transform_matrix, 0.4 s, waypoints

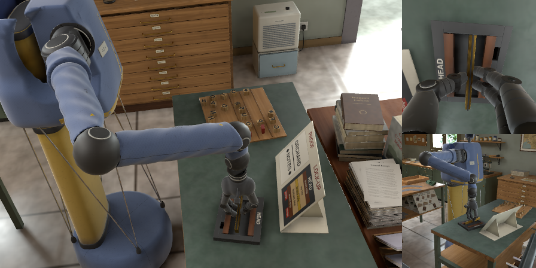R 639 -555 54, 1 6 -100, -98 17 0, 6, tips 0 -13 175, 15 15 178, -15 15 178. Camera 592 -1601 1289, -5 77 -64, 100 0 -7
matrix: -0.173 -0.985 0.010 0.639 -0.983 0.174 0.057 -0.555 -0.058 0.000 -0.998 0.054; gripper: 0.006; thumb: 0.000 -0.013 0.175; index: 0.015 0.015 0.178; middle: -0.015 0.015 0.178

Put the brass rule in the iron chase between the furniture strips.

matrix: -0.182 -0.983 0.005 0.642 -0.982 0.182 0.050 -0.556 -0.050 0.004 -0.999 0.047; gripper: 0.000; thumb: 0.000 0.002 0.168; index: 0.015 0.000 0.172; middle: -0.015 0.001 0.172
